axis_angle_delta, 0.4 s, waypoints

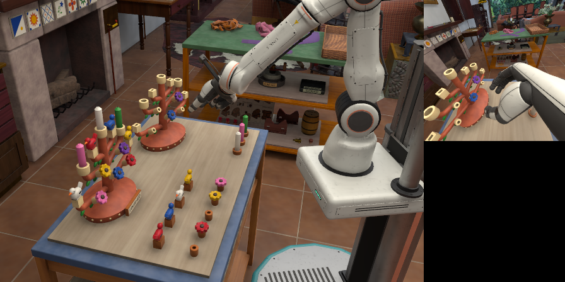R 503 -311 210, 59 -32 -74, -53 -85 -5, 51, tips 21 31 176, 34 103 178, 8 103 178, -14 57 93, -30 56 83. Base. Camera 669 1028 879, -14 -84 -52, -99 15 3

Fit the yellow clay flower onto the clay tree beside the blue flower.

position: -0.3 11.3 -2.4; rotation: 0.05 0.60 0.80 25.3; gripper: 5.1; thumb: 0.0 0.1 0.0; middle: 0.0 0.0 0.0; ring: 0.0 0.0 0.0; little: 0.0 0.0 0.1
base: 0.0 0.0 0.0
